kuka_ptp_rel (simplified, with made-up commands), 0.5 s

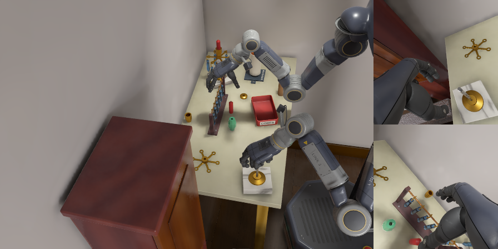R joints 14 38 -2 100 9 -102 -8, 541 -274 206, 0 0 -100, 100 0 0, 96, tips 15 -12 123, 21 106 124, 4 106 125, -13 107 122, -28 104 102. L joints 41 53 -70 117 31 -97 54, 470 117 196, 0 -9 -100, -100 -2 1, 57, tips 15 -10 124, 24 -82 125, 6 -84 125, -10 -41 66, -21 -39 60. Torso joints 585. Base. Camera 645 855 1215, 5 -68 -73, -99 5 -11

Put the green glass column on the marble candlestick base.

R: PTP_REL {A1 0.00, A2 0.16, A3 0.01, A4 0.02, A5 0.01, A6 -0.17, A7 0.02}
L: PTP_REL {A1 -17.59, A2 -3.68, A3 -0.75, A4 -9.93, A5 -9.46, A6 6.63, A7 16.25}
L: GRIP(44.4)
L: SET_thumb({thumb_x 0.0, thumb_y -6.1, thumb_z -1.0})
L: SET_index({index_x 0.0, index_y 7.2, index_z -0.8})
L: SET_middle({middle_x 0.0, middle_y 3.7, middle_z -0.9})
SET_torso({t1 -1.0})
